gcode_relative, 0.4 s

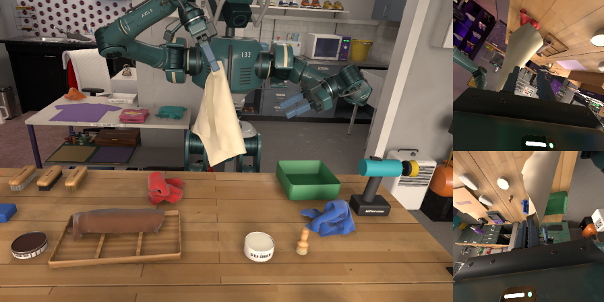R 453 -56 442, 19 47 -86, -98 0 -21, 2. L 449 167 326, 8 -87 -49, 92 26 -31, 36. Base. Camera 1352 -60 604, -90 5 -43, 3 100 6

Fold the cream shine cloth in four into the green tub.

T1 G91 G1 X0.0 Y0.0 Z0.0 A0.0 B0.0 C0.0 S0.0
T2 G91 G1 X2.6 Y-14.6 Z-25.0 A-9.4 B-10.8 C-4.7 S35.8
